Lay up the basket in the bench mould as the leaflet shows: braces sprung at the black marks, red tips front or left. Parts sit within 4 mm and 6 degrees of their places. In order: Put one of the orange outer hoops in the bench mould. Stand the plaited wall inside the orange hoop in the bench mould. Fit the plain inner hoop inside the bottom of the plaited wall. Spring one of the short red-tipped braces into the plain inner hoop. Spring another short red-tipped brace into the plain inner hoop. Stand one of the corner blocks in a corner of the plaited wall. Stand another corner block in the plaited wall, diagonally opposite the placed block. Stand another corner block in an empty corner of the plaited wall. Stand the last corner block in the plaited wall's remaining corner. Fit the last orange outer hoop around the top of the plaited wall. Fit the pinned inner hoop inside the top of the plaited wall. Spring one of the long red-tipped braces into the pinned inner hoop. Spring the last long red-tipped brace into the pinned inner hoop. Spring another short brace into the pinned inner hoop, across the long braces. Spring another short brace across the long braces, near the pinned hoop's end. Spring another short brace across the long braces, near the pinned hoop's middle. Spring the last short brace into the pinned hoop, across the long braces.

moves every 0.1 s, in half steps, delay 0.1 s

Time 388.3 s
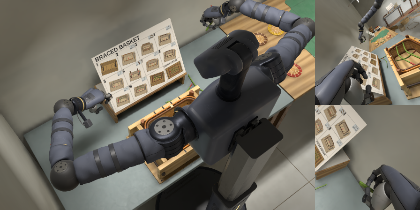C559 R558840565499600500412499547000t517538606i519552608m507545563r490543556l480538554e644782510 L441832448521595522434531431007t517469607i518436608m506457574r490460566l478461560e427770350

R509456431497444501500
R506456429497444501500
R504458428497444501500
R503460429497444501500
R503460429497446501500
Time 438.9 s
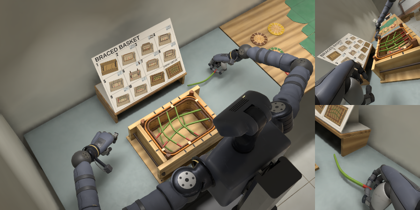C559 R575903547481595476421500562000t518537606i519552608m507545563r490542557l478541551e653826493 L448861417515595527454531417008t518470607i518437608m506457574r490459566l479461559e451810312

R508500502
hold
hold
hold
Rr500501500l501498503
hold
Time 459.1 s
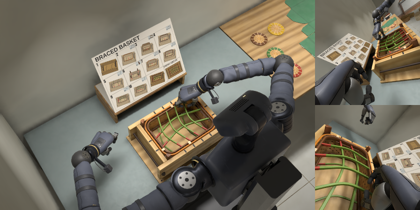C559 R528874474489599496402489484008t517531607i518564608m507543574r490540565l478538559e635828500 L448861417515595527454531417008t518470607i518437608m506457574r490459566l479461559e451810312

R516446512500500504500
R535460526500500504500
R557476544499498506500
R573486557499498509500
R578492560499498509500
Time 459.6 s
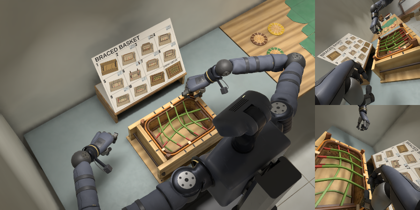C559 R537863481484599496403484483008t517531606i518564608m507543574r490540566l478538559e645822498 L448861417515595527454531417008t518470607i518437608m506457574r490459566l479461559e451810312

R578496560499498509500
R577498559499500509500
R576498560499500509500
R577498559499498509500
R575498558499498509500
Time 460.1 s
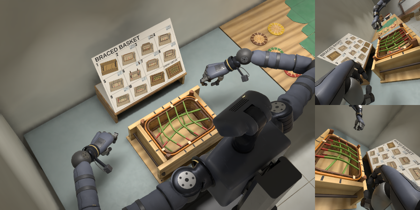C559 R558862498476597495405475483008t517531607i518564608m507543574r490540566l478538559e666816485 L448861417515595527454531417008t518470607i518437608m506457574r490459566l479461559e451810312

R573500557499498506500
R564500549499498506500
R550498537500498504500
R532498524501498503500
R514500511
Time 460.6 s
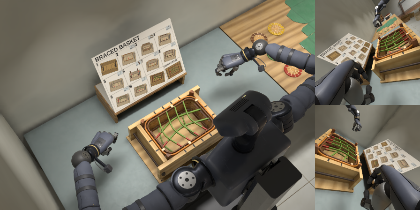C559 R574861510470595494407469481008t517531607i518564608m507543574r490540566l478538559e674811477 L448861417515595527454531417008t518470607i518437608m506457574r490459566l479461559e451810312

R503502502500500500500
R498500499
hold
hold
hold
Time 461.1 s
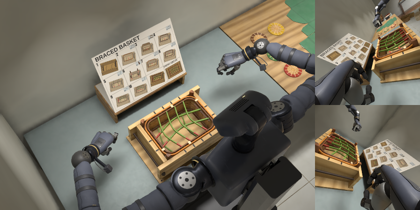C559 R575861511470595494407469481008t517531607i518564608m507543574r490540566l478538559e675811477 L448861417515595527454531417008t518470607i518437608m506457574r490459566l479461559e451810312

hold
hold
hold
hold
hold
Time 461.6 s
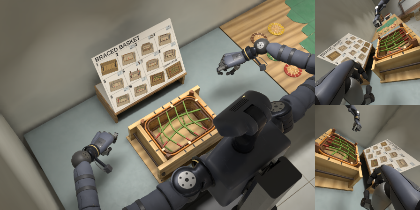C559 R575861511470595494407469481008t517531607i518564608m507543574r490540566l478538559e675811477 L448861417515595527454531417008t518470607i518437608m506457574r490459566l479461559e451810312

done
